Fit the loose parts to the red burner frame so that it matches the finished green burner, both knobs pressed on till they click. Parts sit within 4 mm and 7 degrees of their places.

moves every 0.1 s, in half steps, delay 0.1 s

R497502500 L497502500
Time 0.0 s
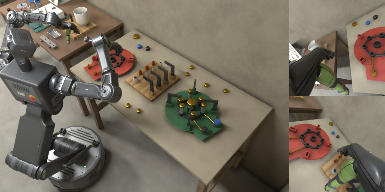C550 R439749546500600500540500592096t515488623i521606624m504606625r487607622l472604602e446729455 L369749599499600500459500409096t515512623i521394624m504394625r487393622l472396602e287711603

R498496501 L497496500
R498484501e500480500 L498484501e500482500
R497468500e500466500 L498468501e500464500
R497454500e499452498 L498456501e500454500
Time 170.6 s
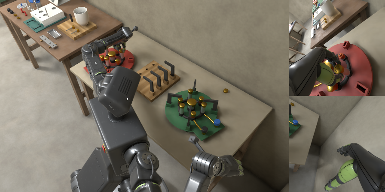C550 R559732351500600500592500540096t515488623i521606624m504606625r487607622l472604602e501715281 L445785605501600499572499431025t515474624i524434626m506434625r490458556l478458551e411729531

Lt500506500i500492500m500493500r500500503l500501504
Lt500503500i500495500m500495500r500501504l500501503
Lr500501507l501502506
Ll500501503
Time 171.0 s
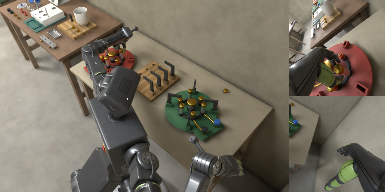C550 R559732351500600500592500540096t515488623i521606624m504606625r487607622l472604602e501715281 L445785605501600499572499431036t515479624i524427626m506428625r490459559l478459554e411729531

Lr500500502l500500503
L502500499r500500502l500500502
L503500498r500500502
hold
Lr500500502l501500501
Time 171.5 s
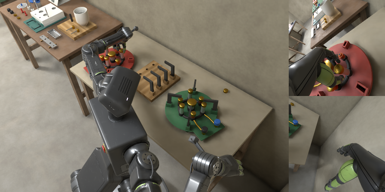C550 R559732351500600500592500540096t515488623i521606624m504606625r487607622l472604602e501715281 L446785605501600499572499431036t515479624i524427626m506428625r490460564l478460558e411729531

hold
hold
L500472500
L500444500
L499438498
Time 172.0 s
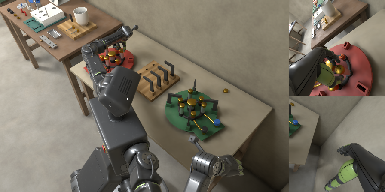C550 R559732351500600500592500540096t515488623i521606624m504606625r487607622l472604602e501715281 L446781605501600499572499431036t515479624i524427626m506428625r490460566l479460559e411728531

L499450498
L500472500
hold
L502500499
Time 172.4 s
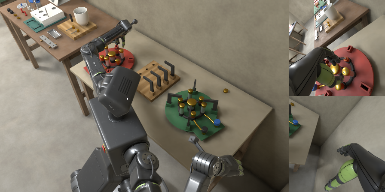C550 R559732351500600500592500540096t515488623i521606624m504606625r487607622l472604602e501715281 L445772605501600499572499431036t515479624i524427626m506428625r490460566l479460559e411728531

hold
B500500499
B500499493
B500497482
L502502499 B499495468
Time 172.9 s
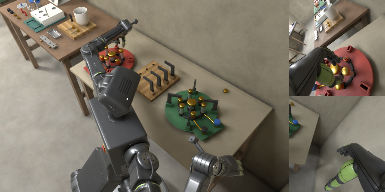C550 R559732351500600500592500540096t515488623i521606624m504606625r487607622l472604602e500715280 L447772605501600499572499431036t515479624i524427626m506428625r490460566l479460559e412728531

B499494455
B499492444
B499490436
B499489430
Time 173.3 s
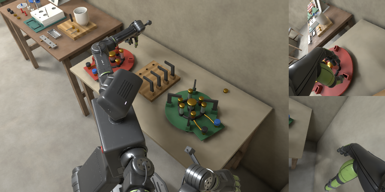C550 R552732335500600500596500528096t515488623i521606624m504606625r487607622l472604602e485715273 L473772602501600499563499422036t515479624i524427626m506428625r490460566l479460559e429728533

B499489425
B499489424
B498489425
B498490429
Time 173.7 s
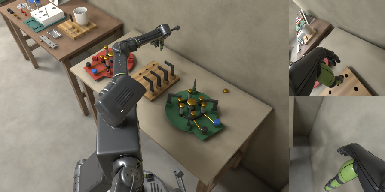C550 R536732311500600500600500506096t515488623i521606624m504606625r487607622l472604602e457715265 L517772589501600499544499410036t515479624i524427626m506428625r490460566l479460559e459728531

B499491436
B499492445
B499493455
B500495467
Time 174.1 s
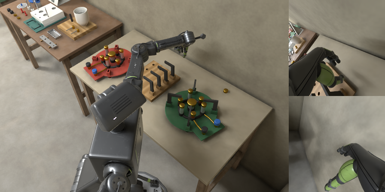C550 R518732293500600500599500487096t515488623i521606624m504606625r487607622l472604602e431715263 L552772569500600499526499403036t515479624i524427626m506428625r490460566l479460559e485728524

B500497480
hold
hold
hold
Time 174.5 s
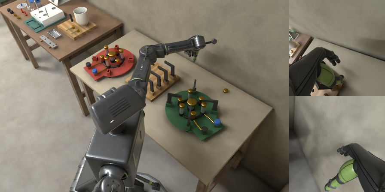C550 R510732288500600500598500480096t515488623i521606624m504606625r487607622l472604602e422715264 L564772561500600499519499402036t515479624i524427626m506428625r490460566l479460559e493728520

hold
hold
L515490487500512500500t500499500i500501500
L535482473500524500500
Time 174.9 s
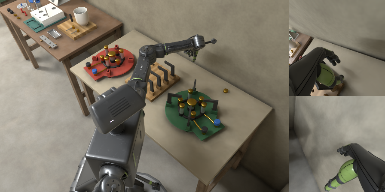C550 R511732288500600500598500480096t515488623i521606624m504606625r487607622l472604602e422715264 L564772561500600499519499402036t515479624i524427626m506428625r490460566l479460559e493728520

L561494454500542500500
L582514439501558502500
L592534433503566500500
L595546430502566499500
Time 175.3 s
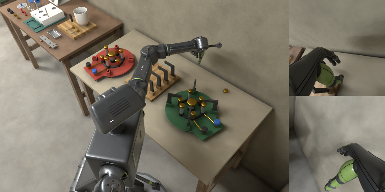C550 R511732288500600500598500480096t515488623i521606624m504606625r487607622l472604602e422715264 L575771552499600499490499401035t515478624i524428626m506428625r490460566l479460559e496728520

L595552430500566497500
L595556430499568498500
L594560431502568499500
L592566433502566499500
